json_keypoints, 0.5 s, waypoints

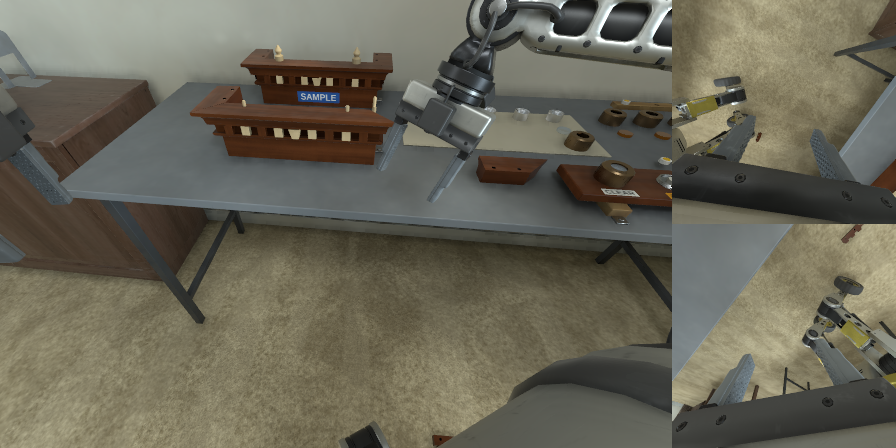R 388 -274 960, -1 37 -93, -88 -45 -17, 80. L 431 170 1011, 0 0 -100, 94 -34 0, 72. Base. Head -24 46. Camera 114 -33 1221, 64 -28 -72, -41 -91 0
{"right": {"points": [389.2, -319.0, 1071.4, 432.2, -251.8, 968.7, 344.4, -297.0, 951.4]}, "left": {"points": [431.4, 170.4, 1131.4, 474.3, 154.7, 1011.4, 388.1, 185.8, 1011.4]}, "base": [0.0, 0.0, 0.000], "head": [-0.417, 0.803]}

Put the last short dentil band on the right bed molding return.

{"right": {"points": [374.8, -284.0, 1001.5, 396.9, -211.1, 896.1, 351.8, -297.9, 874.2]}, "head": [-0.416, 0.803]}
